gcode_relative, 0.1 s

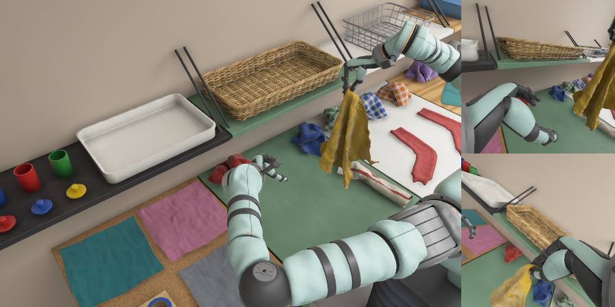R 472 -19 437, 4 27 -96, 98 17 9, 0, tips 11 32 105, 16 41 105, 3 37 104. L 466 227 285, -18 -76 -62, -97 24 -1, 60, tips 13 -3 104, 18 -75 105, 3 -76 105. Base. Camera -129 776 1028, 63 -43 -65, -58 -81 -4

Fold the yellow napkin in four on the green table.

T1 G91 G1 X-0.3 Y-0.5 Z1.1 A0.0 B0.0 C0.0 S0.4
T2 G91 G1 X0.0 Y0.4 Z-5.1 A-3.6 B1.0 C0.8 S60.1
